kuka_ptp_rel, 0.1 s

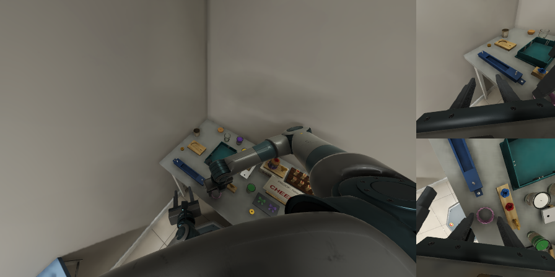R joints 49 36 -100 126 -137 84 -90, 333 -133 51, 0 0 -100, 10 -99 0, 69. L joints -14 15 -57 121 -51 -71 62, 373 39 78, 81 0 -58, 0 -100 0, 60. Torso joints 919. Base. Camera 125 -22 816, 58 -18 -79, -29 -96 0

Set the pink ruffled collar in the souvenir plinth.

R: PTP_REL {A1 -0.23, A2 -0.10, A3 -0.12, A4 -0.48, A5 -0.27, A6 -0.33, A7 -0.16}
